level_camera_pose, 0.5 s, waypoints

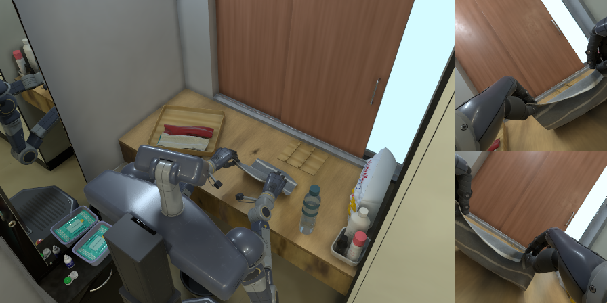R 179 1312 1105, 25 69 68, 33 -72 61, 0, tips 17 46 121, 22 59 126, 4 55 124, -13 51 122, -28 53 109. L 23 1302 1210, 56 69 46, -47 72 -51, 0, tips 14 -38 126, 19 -50 125, 3 -49 126, -13 -47 121, -27 -49 109. Base. Camera 2235, -1 72 70, 100 1 0
R545828526525569568533428561000t500500500i500500500m500500500r500500500l500500500 L506826552556569546453572449000t500500500i500500500m500500500r500500500l500500500 B500500500

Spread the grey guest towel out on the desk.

R538838518525567569533426559000t501515493i499485494m500495497 L499836543557568546453573450001t505469487i500516493m502509495
